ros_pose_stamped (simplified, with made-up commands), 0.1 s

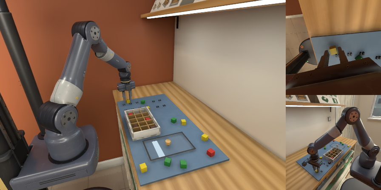R 390 363 39, 0 0 -100, 98 19 0, 31. Base. Camera 250 -600 509, 23 88 -42, 96 -27 -5
pose: {position: {x: 0.3905, y: 0.3627, z: 0.0393}, orientation: {x: 0.635, y: 0.773, z: 0.001, w: 0.000}}
gripper: {position: 0.0310}
base: {forward: 0.0000, left: 0.0000, turn_left: 0.000}

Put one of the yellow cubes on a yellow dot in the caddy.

pose: {position: {x: 0.3910, y: 0.3627, z: 0.0396}, orientation: {x: 0.635, y: 0.773, z: 0.001, w: 0.000}}
gripper: {position: 0.0200}
base: {forward: 0.0000, left: 0.0000, turn_left: -0.001}
